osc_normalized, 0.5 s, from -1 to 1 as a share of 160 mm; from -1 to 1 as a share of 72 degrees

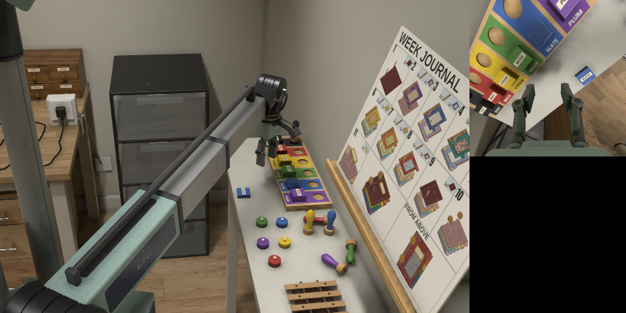R 334 807 935, 0 0 -100, -50 -86 0, 48. Base. Camera 402 -551 1788, -10 84 -53, 99 14 3

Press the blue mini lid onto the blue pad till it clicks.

[-0.243, -0.343, -0.123, -0.004, -0.002, 0.401, 0.00, 0.000, 0.000, 0.000]
